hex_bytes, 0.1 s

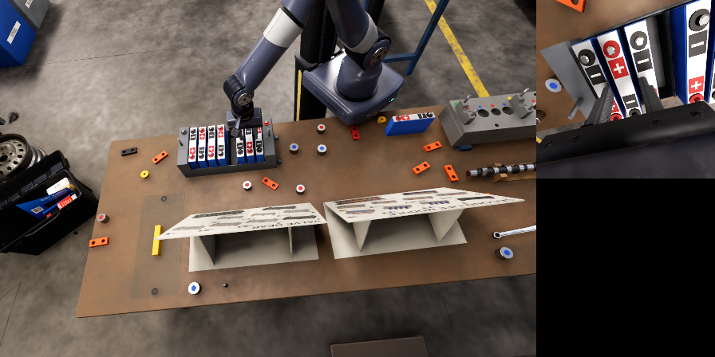R -122 793 562, -1 100 2, -100 -1 -8, 41. Base. Camera 1756, -6 90 44, 100 7 0

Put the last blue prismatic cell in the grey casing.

800800800800800800944800800800
